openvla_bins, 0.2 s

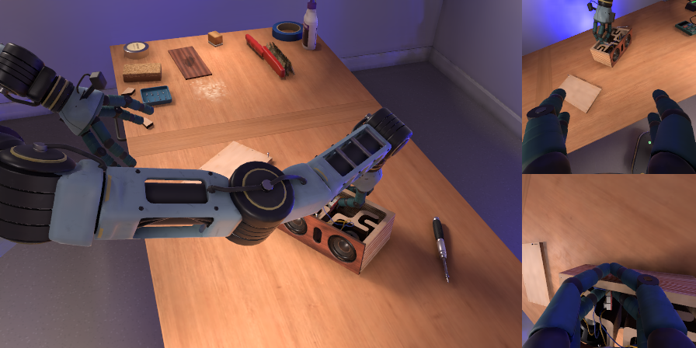R 172 37 1076, -18 48 86, 74 65 -21, 0, tips 19 -4 132, 19 7 132, -19 10 131, -19 -13 131. L -233 -64 949, 75 48 45, -9 76 -65, 112, tips 19 66 131, 19 -66 131, -19 -66 131, -19 66 131. Camera 779, 2 -77 -64

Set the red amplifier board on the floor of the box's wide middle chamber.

128 129 129 128 128 128 1 128 128 128 128 128 128 128 128 128 128 128 128 128 128 128 128 128 128 255 128 128 128 128 128 128 128 128 128 128 128 128
